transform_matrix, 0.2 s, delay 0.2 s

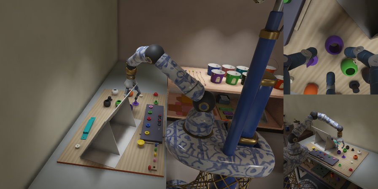R 478 -313 116, -1 0 -100, 100 5 -1, 57, tips 0 -36 147, 32 18 147, -31 18 146. Base. Camera 289 878 787, 8 -88 -47, -99 -12 6
matrix: -0.048 0.999 -0.009 0.478 0.999 0.048 0.002 -0.313 0.003 -0.009 -1.000 0.116; gripper: 0.057; thumb: 0.000 -0.036 0.147; index: 0.032 0.018 0.147; middle: -0.031 0.018 0.146
base: 0.000 0.000 0.000

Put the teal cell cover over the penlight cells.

matrix: -0.056 0.998 0.003 0.565 0.998 0.056 -0.002 -0.282 -0.002 0.003 -1.000 0.115; middle: -0.032 0.018 0.146
